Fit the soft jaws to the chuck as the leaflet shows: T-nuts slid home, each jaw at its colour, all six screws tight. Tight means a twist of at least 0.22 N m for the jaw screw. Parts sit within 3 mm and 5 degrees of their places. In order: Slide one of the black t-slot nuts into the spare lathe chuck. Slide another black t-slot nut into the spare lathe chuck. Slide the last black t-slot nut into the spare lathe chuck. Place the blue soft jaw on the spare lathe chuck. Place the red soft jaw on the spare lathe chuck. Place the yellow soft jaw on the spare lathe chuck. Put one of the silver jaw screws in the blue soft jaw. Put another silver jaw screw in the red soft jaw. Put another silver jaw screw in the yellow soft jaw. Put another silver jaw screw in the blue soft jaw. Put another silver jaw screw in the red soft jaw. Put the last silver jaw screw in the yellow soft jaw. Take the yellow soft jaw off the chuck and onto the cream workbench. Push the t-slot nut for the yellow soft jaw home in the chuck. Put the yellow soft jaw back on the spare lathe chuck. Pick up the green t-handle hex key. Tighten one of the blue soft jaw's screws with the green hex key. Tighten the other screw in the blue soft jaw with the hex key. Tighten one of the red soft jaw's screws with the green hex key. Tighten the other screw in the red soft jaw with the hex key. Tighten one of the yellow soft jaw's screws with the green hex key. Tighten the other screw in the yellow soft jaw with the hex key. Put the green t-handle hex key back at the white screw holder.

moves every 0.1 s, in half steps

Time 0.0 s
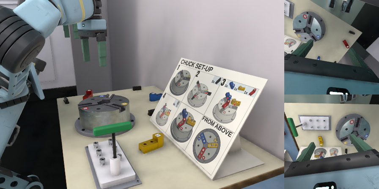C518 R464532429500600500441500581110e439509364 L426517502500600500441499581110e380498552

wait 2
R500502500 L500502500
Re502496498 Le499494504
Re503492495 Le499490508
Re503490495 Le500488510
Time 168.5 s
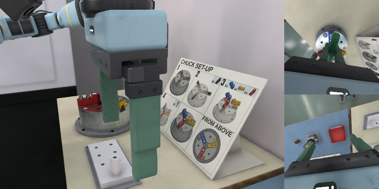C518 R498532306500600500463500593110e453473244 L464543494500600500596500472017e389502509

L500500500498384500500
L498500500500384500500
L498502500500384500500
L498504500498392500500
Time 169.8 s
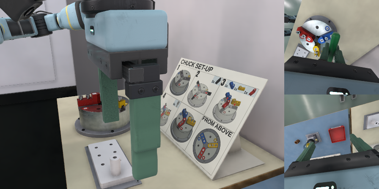C518 R498532306500600500463500593110e453473244 L464546494500600500570500571017e389503509

L500500500500548500500e500494500
L502500500500594500500
L502498500500612498500
L500498500502614498500
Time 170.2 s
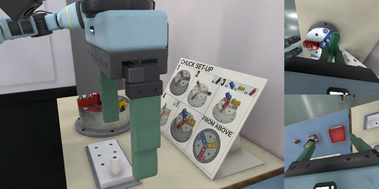C518 R498532306500600500463500593110e453473244 L464546494500600500598500520017e389503509

L500498498502616498500
L500500500500616500500e500496500
L502500500500614500500
L500500498502614500500
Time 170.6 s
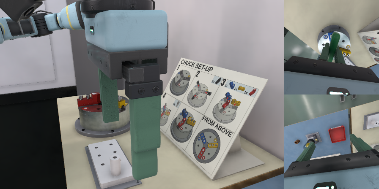C518 R498532306500600500463500593110e453474243 L464546494500600500578500437017e389503509

L500498498502616498500
L500498500500616498500
L500500500500614500500e500498498
L500500498500616500500
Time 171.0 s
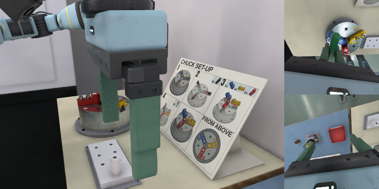C518 R498532306500600500463500593110e453473244 L464546494500600500501500400017e389503509

L500500498502616500500
L500500498502616500500
L500500498500616500500
L500500500500616500500e498496500
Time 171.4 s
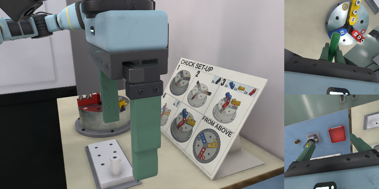C518 R498532306500600500463500593110e453473244 L464546494500600500423500436017e389504509

L498500498500614500500
L498500498500614500500
L498500500500616500500
L500500500500616500500
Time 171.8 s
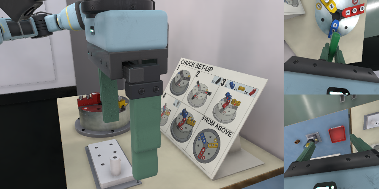C518 R498532306500600500463500593110e453473244 L464546494500600500402500519017e389504509

L500500500500616500500e500496500
L500500500500616500500
L498500500500616500500
L498498500500608498500
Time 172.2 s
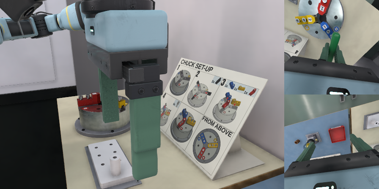C518 R498532306500600500463500593110e453473244 L464546494500600500453500588017e389504509

L500490498500566500500
L500480498500514500500
L500484500500454500500
L500494500500406500500
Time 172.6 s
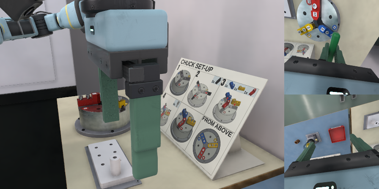C518 R498532306500600500463500593110e453473244 L463543494500600500465500594017e389503509

L500500500498388502500e500494500
L500500500498386500500
L500500500500386500500
L500500500500386500500
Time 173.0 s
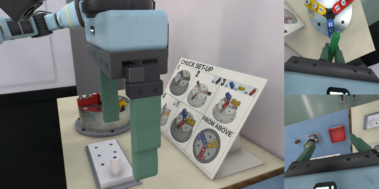C518 R498532306500600500463500593110e453473244 L463544494500600500406500534017e389503509

L502498500498386500500
L502498500498384500500e500494500
L500500498498384500500
L500500498500384500500
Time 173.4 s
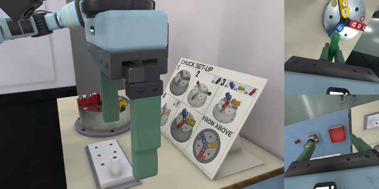C518 R498532306500600500463500593110e453473244 L464544494500600500414500449017e389502509

L500500500500384500500
L500500500498386500500
L500500502498386500500e500494500
L500498502498384500500
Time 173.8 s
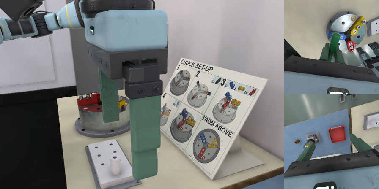C518 R498532306500600500463500593110e453473244 L464544494500600500485500401017e389502509

L500498500498384500500
L500500500498384502500
L500500500500384502500
L502498500500384500500e500494500
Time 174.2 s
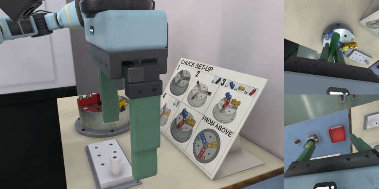C518 R498532306500600500463500593110e453473244 L464544494500600500568500426017e389502509

L500498500498386500500
L500500500498386500500
L500502500498384500500
L500502500498384500500e498494500
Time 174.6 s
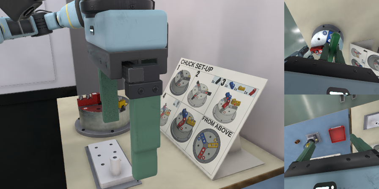C518 R498532306500600500463500593110e453473243 L464544494500600500600500505017e389502509

L498502500498384502500
L498502500498392502500
L500504500500434500500
L500506500500478500500
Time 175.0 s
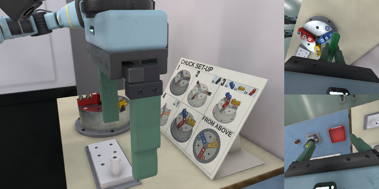C518 R498532306500600500463500593110e453473243 L464544494500600500571500570017e389501509

L500508500
L500508500
L500506500500500500500
hold
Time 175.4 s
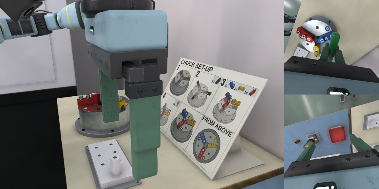C518 R498532306500600500463500593110e453473244 L464546494500600500570500571017e389502509

hold
L500498500500548498500
L500500500500596498500
L500500498502610500500
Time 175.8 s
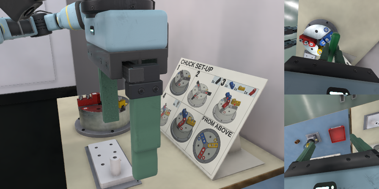C518 R498532306500600500463500593110e453473243 L464546494500600500591500542017e388502509

L502500498502610500500e502496500
L502500498500612500500
L500500500500612500500
L500500498500612500500
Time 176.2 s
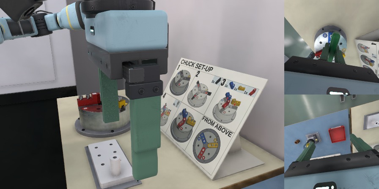C518 R498532306500600500463500593110e453474243 L464546494500600500591500459017e389502509

L500500498500612500500
L500500498500612500500e500496500
L500500500500612500500
L500500498500612500500
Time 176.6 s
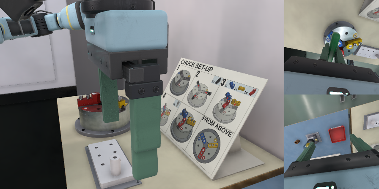C518 R498532306500600500463500593110e453474243 L464546494500600501529500404017e389502509

L500500498500612500500
L500500498500612500500
L500500500500610500500e498498500
L500500500500612500500
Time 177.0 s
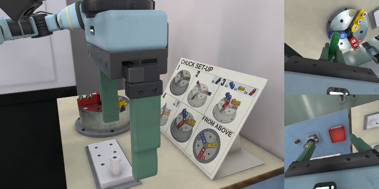C518 R498532306500600500463500593110e453474243 L464546494500600500447500415017e389503509

L498500500500612500500
L498500498500612500500
L498500498500612500500
L500500500500610500500e500496498
